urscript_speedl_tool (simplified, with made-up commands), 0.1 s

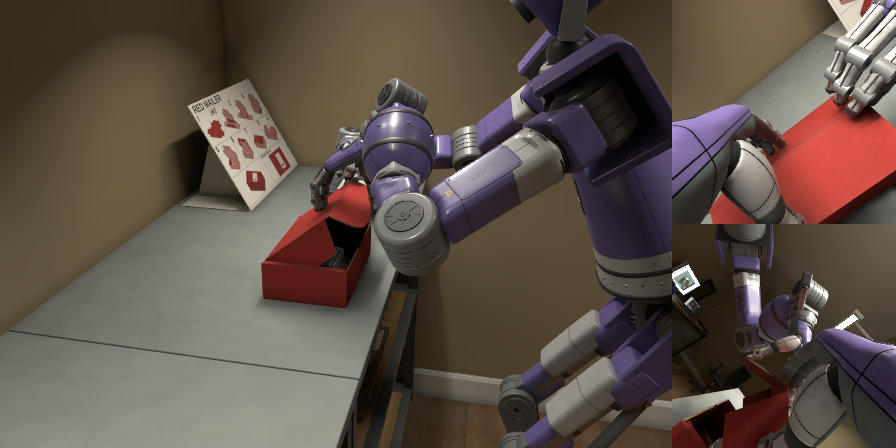R 26 429 1275, -25 55 -80, 24 -76 -60, 64, tips 15 7 125, 21 87 125, 4 84 125, -12 80 122. L 24 422 1148, 4 100 -2, 96 -4 -29, 88, tips 15 4 125, 21 -98 125, 4 -100 125, -13 -100 122. Base. Camera 1385, 0 37 93, 100 0 0

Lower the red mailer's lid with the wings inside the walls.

right: speedl(in_tool([0.000, 0.000, 0.000, 0.00, 0.00, 0.00]), a=5)
right: rq_move(65)
right: set_thumb([-0.001, -0.034, 0.005])
right: set_index([0.000, 0.020, 0.000])
right: set_middle([0.002, 0.050, 0.000])
right: set_ring([0.000, 0.051, 0.000])
left: speedl(in_tool([0.000, 0.000, 0.000, 0.00, 0.00, 0.00]), a=5)
left: rq_move(19)
left: set_thumb([0.000, 0.000, 0.000])
left: set_index([0.000, 0.000, 0.000])
left: set_middle([0.000, 0.000, 0.000])
left: set_ring([0.000, 0.000, 0.000])
set_base([0.000, 0.000, 0.00])
